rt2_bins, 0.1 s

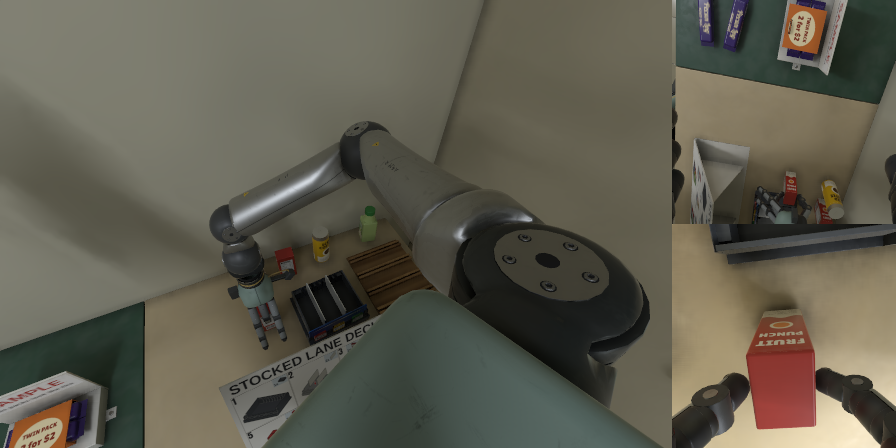R 485 -170 100, 0 -1 -100, -94 35 0, 40, tips 0 -31 145, 23 101 130, 0 26 147, -23 101 131. L 541 242 517, 0 0 -100, 97 -26 0, 126, tips 0 76 145, 23 -74 147, 0 -74 147, -23 -74 147. Base. Head -46 47. Camera 112 -57 799, 47 -48 -74, -72 -70 0

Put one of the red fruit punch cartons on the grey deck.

0 128 128 128 128 128 128 189 128 129 128 128 128 128 128 130 128 128 128 128 128 128 128 128 128 128 0 128 128 128 128 128 128 128 128 128 128 128 128 128 128 128 128 128
